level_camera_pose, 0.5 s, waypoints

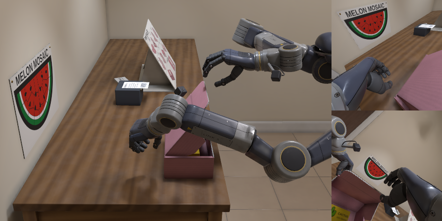R 143 405 1107, -66 72 22, -73 -68 2, 34, tips 15 22 124, 21 72 126, 4 72 125, -13 72 122, -27 74 109. L -49 570 987, 15 90 40, 89 5 -46, 15, tips 15 -32 124, 21 -62 125, 4 -62 125, -13 -63 122, -27 -65 109. Base. Camera 1464, 0 42 91, 100 1 0
R536601527434572522427432502034t500500500i500500500m500500500r500500500l500500500 L488643497515590540589505454015t500500500i500500500m500500500r500500500l500500500 B500500500

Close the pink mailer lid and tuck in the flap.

R534600520434572522427432501034t500501500r500499500 L488650514516591538588505452015
